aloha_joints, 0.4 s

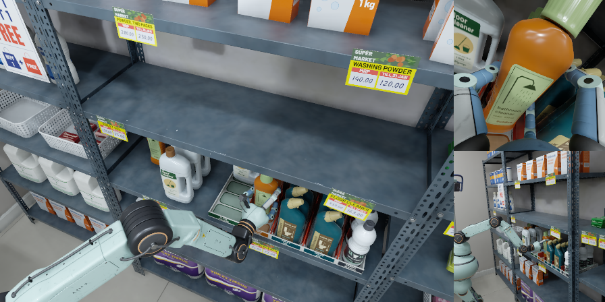R joints 37 60 82 -33 -63 111, 699 -384 156, 99 -13 2, -13 -99 -2, 89, tips 0 -55 146, 42 29 146, -44 28 147. Torso joints 313. Base. Camera -35 -557 1071, 66 30 -69, 42 -91 0
[0.643, 1.041, 1.432, -0.580, -1.098, 1.945, 0.63, 0.000, -0.055, 0.146, 0.042, 0.029, 0.146, -0.044, 0.028, 0.147, 0.313, 0.000, 0.000, 0.000]

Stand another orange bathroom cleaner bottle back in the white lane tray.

[0.640, 1.048, 1.425, -0.575, -1.095, 1.945, 0.52, 0.000, -0.023, 0.140, 0.035, 0.007, 0.143, -0.032, 0.006, 0.144, 0.313, 0.000, 0.000, 0.000]
